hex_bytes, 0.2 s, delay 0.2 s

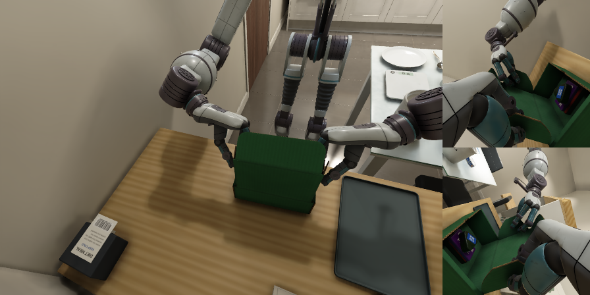R -17 484 322, 12 76 -64, 93 -32 -20, 3, tips 21 40 152, 30 55 152, 6 70 152. L 178 484 262, -47 76 -45, 87 31 -37, 0, tips 22 -40 152, 34 -55 152, 6 -67 152. Base. Camera 1500, -10 79 60, 99 13 0

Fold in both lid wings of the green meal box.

8098138037E77E884AFFF80B80580D80080080080080080080A7E68028067E679EFFF80F7F57FE80180D7F9800800800800800800
